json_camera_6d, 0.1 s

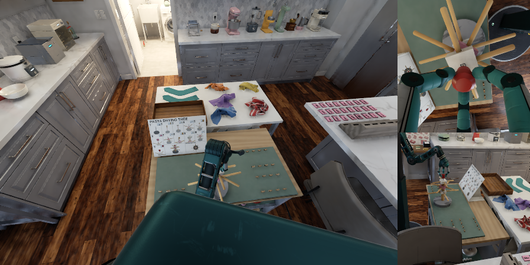R 101 162 743, 0 64 77, -55 64 -53, 31, tips 0 -24 152, 21 12 153, -21 12 152. Base. Head -75 50. Camera 1003, 0 -64 -77
{"arm": {"position": [0.101, 0.162, 0.743], "rotation": [0.832, 0.425, -0.356, -0.555, 0.641, -0.530], "gripper": 0.031, "thumb": [0.000, -0.024, 0.152], "index": [0.021, 0.012, 0.153], "middle": [-0.021, 0.012, 0.152]}, "base": [0.000, 0.000, 0.000], "head": [-1.314, 0.872]}

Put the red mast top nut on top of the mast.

{"arm": {"position": [0.101, 0.165, 0.747], "rotation": [0.832, 0.426, -0.356, -0.555, 0.641, -0.530], "gripper": 0.016, "thumb": [0.000, -0.016, 0.149], "index": [0.011, 0.007, 0.149], "middle": [-0.011, 0.007, 0.148]}, "base": [0.000, 0.000, 0.000], "head": [-1.314, 0.872]}
